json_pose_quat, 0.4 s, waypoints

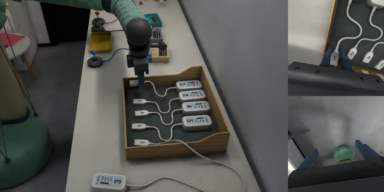R 810 32 303, 0 0 -100, 0 -100 0, 110. L 457 851 57, -7 0 -100, 100 4 -7, 25. Camera 1351 812 716, -77 4 -63, 8 100 -3
{"right": {"position": [0.810, 0.032, 0.303], "rotation": [0.001, 1.000, 0.000, -0.001], "gripper": 0.110}, "left": {"position": [0.457, 0.851, 0.057], "rotation": [0.024, -0.692, -0.721, 0.022], "gripper": 0.025}}

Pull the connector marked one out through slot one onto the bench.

{"right": {"position": [0.809, 0.031, 0.303]}, "left": {"position": [0.462, 0.784, 0.105], "rotation": [0.024, -0.705, -0.708, 0.026], "gripper": 0.012}}
